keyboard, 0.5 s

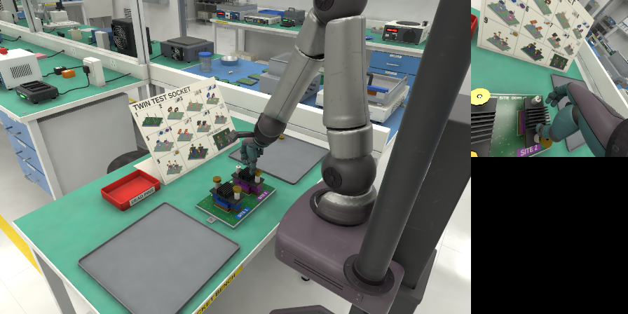R 56 580 879, 0 100 0, -31 0 95, 47, tips 20 14 124, 23 76 125, 6 77 125, -10 40 66, -21 39 60. Base. Camera 680, 1 53 85, 100 -1 0

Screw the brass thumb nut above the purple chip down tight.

> d19 s24 x4 thumb -4 -1 0
